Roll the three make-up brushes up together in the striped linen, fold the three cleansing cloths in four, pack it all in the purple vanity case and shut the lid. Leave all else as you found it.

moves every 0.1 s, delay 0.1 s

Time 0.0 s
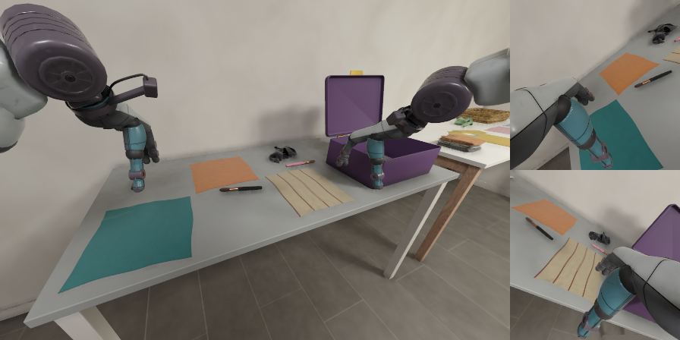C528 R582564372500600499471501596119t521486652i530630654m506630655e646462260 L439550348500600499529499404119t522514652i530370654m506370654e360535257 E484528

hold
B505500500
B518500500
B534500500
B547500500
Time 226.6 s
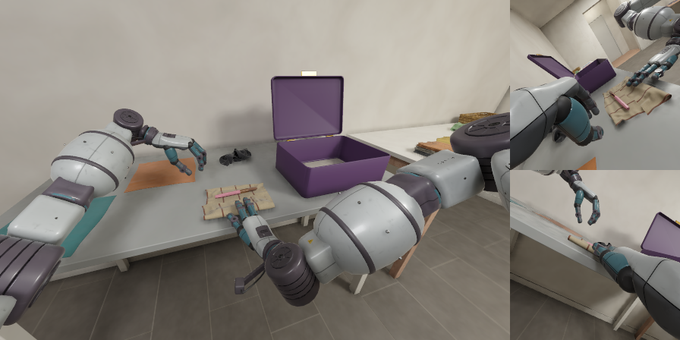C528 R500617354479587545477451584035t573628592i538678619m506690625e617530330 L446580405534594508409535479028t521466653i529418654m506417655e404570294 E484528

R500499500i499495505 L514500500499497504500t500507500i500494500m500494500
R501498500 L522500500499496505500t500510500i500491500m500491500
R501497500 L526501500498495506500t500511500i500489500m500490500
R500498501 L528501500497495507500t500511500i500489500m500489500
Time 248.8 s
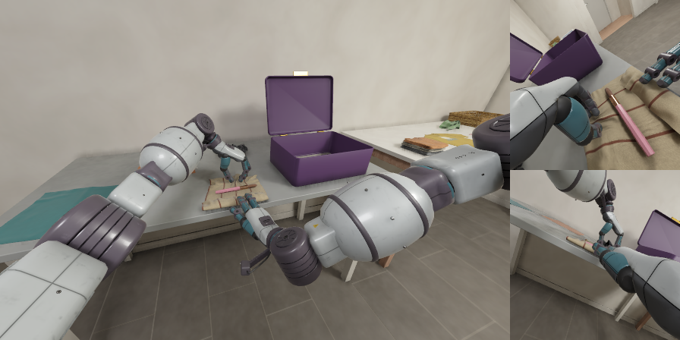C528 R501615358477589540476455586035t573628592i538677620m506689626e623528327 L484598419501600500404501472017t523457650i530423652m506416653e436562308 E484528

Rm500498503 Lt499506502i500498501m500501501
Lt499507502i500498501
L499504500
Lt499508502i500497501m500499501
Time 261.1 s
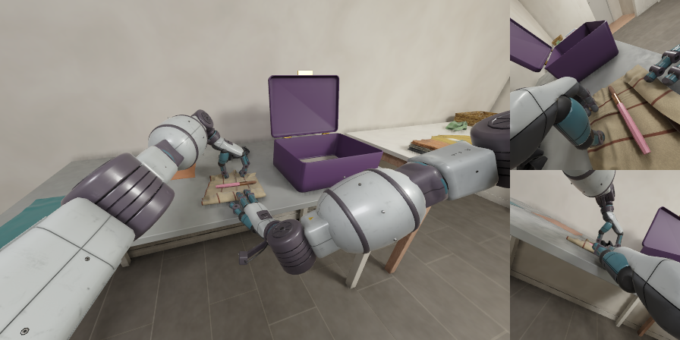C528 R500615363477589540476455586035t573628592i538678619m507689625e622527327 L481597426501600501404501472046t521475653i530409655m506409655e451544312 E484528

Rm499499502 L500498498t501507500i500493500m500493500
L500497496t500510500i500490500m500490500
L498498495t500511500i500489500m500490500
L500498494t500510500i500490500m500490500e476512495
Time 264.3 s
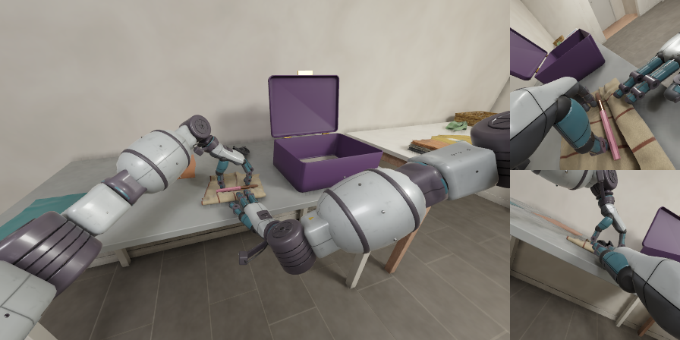C528 R500615363477589540476455586035t573628592i538678619m506690626e622527327 L484597407502600501405502468079t521491653i530392655m506392655e417566301 E484528

Rm500498502 L502499494
L501500495
L500500497
hold
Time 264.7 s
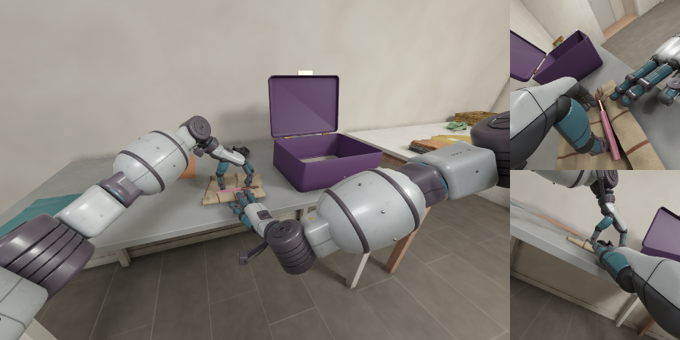C528 R500615363477589540476455586035t573628592i538678619m507689626e622527327 L485596404502600501405503468079t521491653i530392655m506392655e414567300 E484528

hold
hold
L500501500
L500502500
L500502500
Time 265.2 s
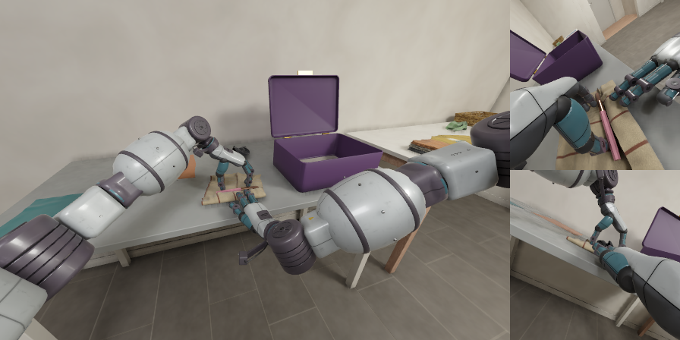C528 R500615363477589540476455586035t573628592i538678619m506689626e622527327 L485597404502600501405503468079t521491653i530392655m506392655e414567300 E484528

L500502500
L500503500
L500503500
R500500500500500500500 L500500500
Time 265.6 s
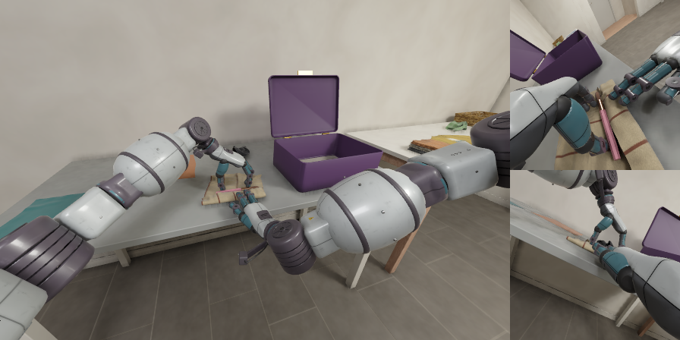C528 R500615363477589540476455586035t573628592i538678619m506689626e622527327 L485597404502600501405503468079t521491653i530392655m506392655e414568299 E484528

hold
Rm499499502
hold
hold
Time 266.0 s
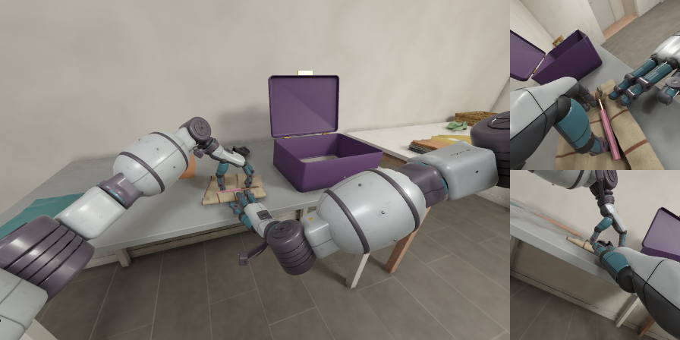C528 R500615363477589540476455586035t573628592i538678619m506690626e622527327 L485597404502600501405502468079t521491653i530392655m506392655e414568299 E484528

Rm500499501
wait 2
R500501500
R500501499
R501501498
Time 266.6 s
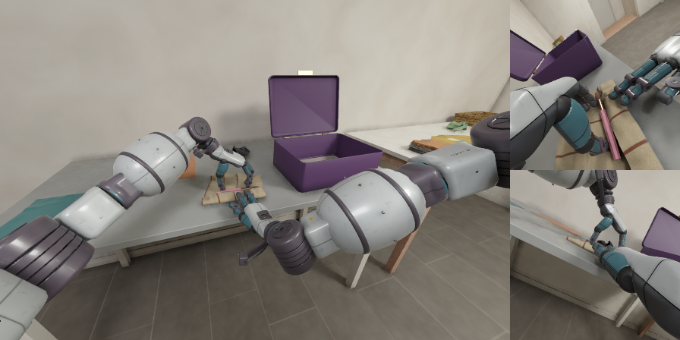C528 R500615363477589540476455586035t573628592i538678619m506690626e622527327 L485597404502600501405503468079t521491653i530392655m506392655e414568299 E484528

R501501497
R501501496
R501501496
R501500496m500498501
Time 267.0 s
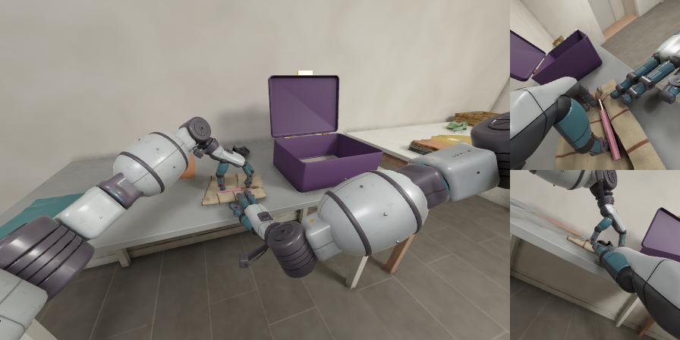C528 R500615362477588540476455586035t573628592i538678619m506690625e622527327 L485597404502600501405503468079t521491653i530392655m506392655e414568299 E484528

R500501497
R500501497
R500501498
hold
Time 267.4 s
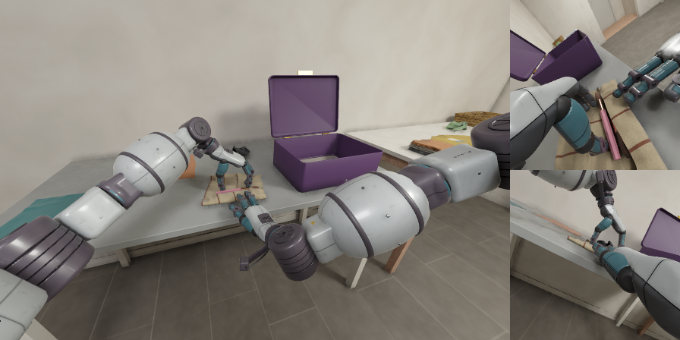C528 R500615360477588540476455586035t573628592i538678619m506690625e622527327 L485597404502600501405503468079t521491653i530392655m506392655e414568299 E484528

Rm500498502
hold
Rm500498503
hold
hold
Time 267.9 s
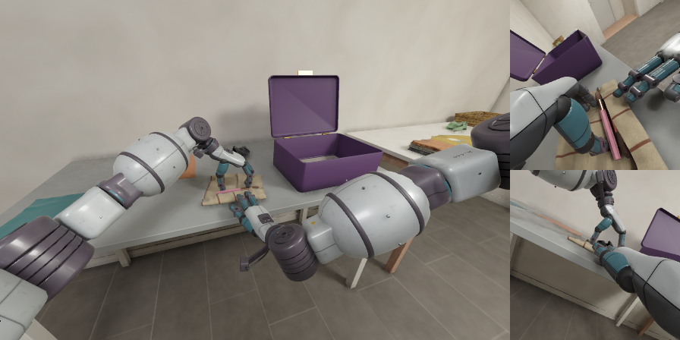C528 R500615360477588540476455586035t573628592i538678619m506690625e622527327 L485597404502600501405503468079t521491653i530392655m506392655e414568299 E484528

R500501501
R499501503
R499501504m499498503
R499501504
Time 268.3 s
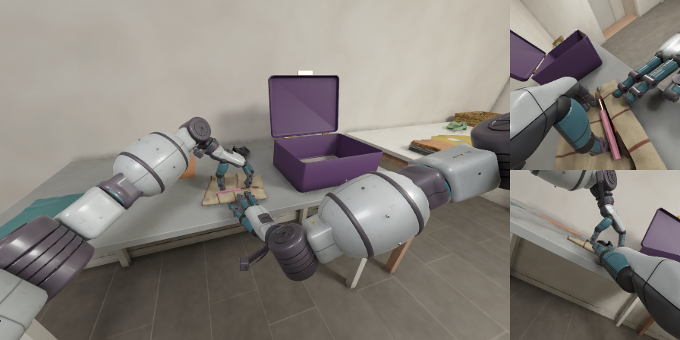C528 R500615361477588540476454586035t573628592i538678619m506690625e622527327 L485597404502600501405503468079t521491653i530392655m506392655e414568299 E484528

R499501504
R499501504
R499500504
R499501504
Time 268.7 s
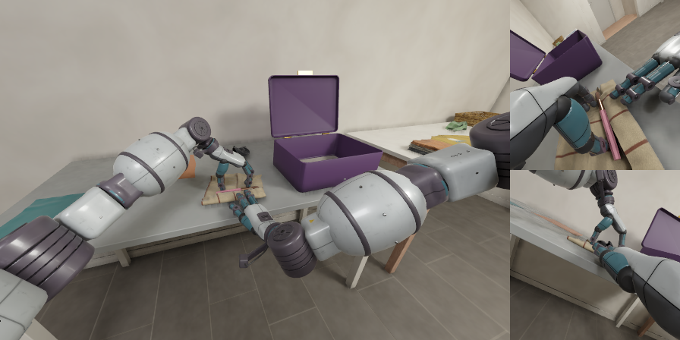C528 R500615362477588541476454586035t573628592i538678619m506690625e622527327 L485597404502600501405503468079t521491653i530392655m506392655e414568299 E484528

R499501504m500497503
R499501504
R499500504
R499501504
